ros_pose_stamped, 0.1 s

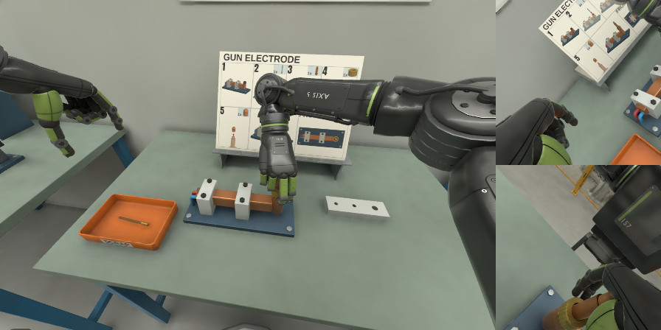R 415 -17 967, 0 1 -100, -97 -25 0, 47, tips 15 15 124, 24 78 125, 6 77 125, -10 40 66, -21 39 59. L 355 342 1121, 0 0 -100, -95 30 0, 54, tips 15 1 124, 15 -94 126, 6 -43 74, -10 -41 66, -22 -39 59. Base. Head 9 41. Camera 105 15 1309, 74 11 -66, 15 -99 0
right_pose: {position: {x: 0.4150, y: -0.0174, z: 0.9674}, orientation: {x: -0.789, y: 0.614, z: 0.003, w: 0.003}}
right_gripper: {position: 0.0471}
right_thumb: {thumb_x: 0.0152, thumb_y: 0.0155, thumb_z: 0.1241}
right_index: {index_x: 0.0237, index_y: 0.0778, index_z: 0.1254}
right_middle: {middle_x: 0.0060, middle_y: 0.0773, middle_z: 0.1248}
right_ring: {ring_x: -0.0099, ring_y: 0.0405, ring_z: 0.0659}
right_little: {little_x: -0.0211, little_y: 0.0391, little_z: 0.0594}
left_pose: {position: {x: 0.3546, y: 0.3419, z: 1.1213}, orientation: {x: -0.593, y: 0.805, z: 0.000, w: 0.002}}
left_gripper: {position: 0.0544}
left_thumb: {thumb_x: 0.0147, thumb_y: 0.0007, thumb_z: 0.1245}
left_index: {index_x: 0.0150, index_y: -0.0942, index_z: 0.1255}
left_middle: {middle_x: 0.0063, middle_y: -0.0433, middle_z: 0.0742}
left_ring: {ring_x: -0.0097, ring_y: -0.0407, ring_z: 0.0655}
left_little: {little_x: -0.0216, little_y: -0.0392, little_z: 0.0593}
base: {forward: 0.0000, left: 0.0000, turn_left: 0.000}
head: {pan: 0.151, tilt: 0.721}

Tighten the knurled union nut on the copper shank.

right_pose: {position: {x: 0.4141, y: -0.0178, z: 0.9677}, orientation: {x: -0.915, y: 0.405, z: 0.001, w: -0.001}}
right_gripper: {position: 0.0473}
right_thumb: {thumb_x: 0.0150, thumb_y: 0.0155, thumb_z: 0.1240}
right_index: {index_x: 0.0238, index_y: 0.0786, index_z: 0.1254}
right_middle: {middle_x: 0.0060, middle_y: 0.0781, middle_z: 0.1249}
right_ring: {ring_x: -0.0100, ring_y: 0.0404, ring_z: 0.0658}
right_little: {little_x: -0.0216, little_y: 0.0391, little_z: 0.0597}
left_pose: {position: {x: 0.3544, y: 0.3415, z: 1.1215}, orientation: {x: -0.593, y: 0.805, z: 0.000, w: 0.002}}
left_gripper: {position: 0.0541}
left_thumb: {thumb_x: 0.0152, thumb_y: 0.0006, thumb_z: 0.1244}
left_index: {index_x: 0.0149, index_y: -0.0938, index_z: 0.1257}
left_middle: {middle_x: 0.0063, middle_y: -0.0433, middle_z: 0.0743}
left_ring: {ring_x: -0.0097, ring_y: -0.0407, ring_z: 0.0657}
left_little: {little_x: -0.0214, little_y: -0.0392, little_z: 0.0593}
base: {forward: -0.0001, left: 0.0002, turn_left: 0.000}
head: {pan: 0.148, tilt: 0.719}
